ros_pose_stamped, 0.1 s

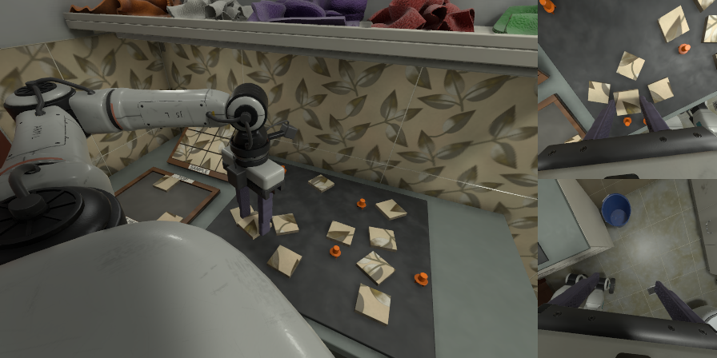R 420 -336 219, 0 0 -100, 0 -100 0, 128. L 297 394 72, 0 0 -100, 15 -99 0, 55. Base. Head 56 38. Camera 118 72 475, 44 65 -62, 83 -56 0
right_pose: {position: {x: 0.4195, y: -0.3360, z: 0.2193}, orientation: {x: -1.000, y: 0.001, z: 0.000, w: 0.001}}
right_gripper: {position: 0.1280}
left_pose: {position: {x: 0.2972, y: 0.3943, z: 0.0719}, orientation: {x: -0.997, y: -0.076, z: -0.001, w: 0.000}}
left_gripper: {position: 0.0553}
base: {forward: 0.0000, left: 0.0000, turn_left: 0.000}
head: {pan: 0.978, tilt: 0.663}

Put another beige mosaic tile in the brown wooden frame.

right_pose: {position: {x: 0.4194, y: -0.3360, z: 0.2194}, orientation: {x: -1.000, y: 0.001, z: 0.000, w: 0.000}}
left_pose: {position: {x: 0.2898, y: 0.4229, z: 0.0719}, orientation: {x: -1.000, y: 0.002, z: 0.000, w: 0.001}}
left_gripper: {position: 0.0474}
base: {forward: -0.0001, left: 0.0000, turn_left: 0.000}
